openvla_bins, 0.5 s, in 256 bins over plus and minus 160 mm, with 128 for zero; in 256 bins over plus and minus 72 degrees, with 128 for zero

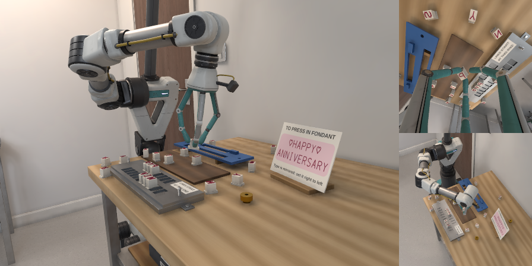R -13 22 767, -14 93 34, -84 7 -54, 24, tips 0 -19 200, 15 9 198, -17 10 199. Camera 268, -4 -98 -19

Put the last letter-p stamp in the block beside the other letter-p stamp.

68 166 113 141 87 119 34 128 127 128 129 129 129 126 130 128
